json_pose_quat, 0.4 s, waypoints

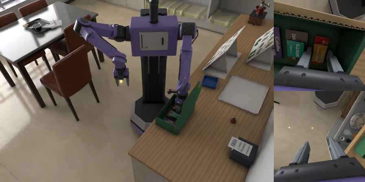R 404 -212 187, 0 1 -100, 0 100 1, 59. L 484 179 28, 0 0 -100, -84 54 0, 46. Base. Camera 1453 -12 1174, -70 -7 -71, -5 100 -6
{"right": {"position": [0.404, -0.212, 0.187], "rotation": [0.001, 0.001, 1.000, 0.003], "gripper": 0.059}, "left": {"position": [0.484, 0.179, 0.028], "rotation": [0.001, 0.478, -0.878, 0.001], "gripper": 0.046}, "base": [0.000, 0.000, 0.000]}

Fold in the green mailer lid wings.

{"left": {"position": [0.484, 0.179, 0.071]}}
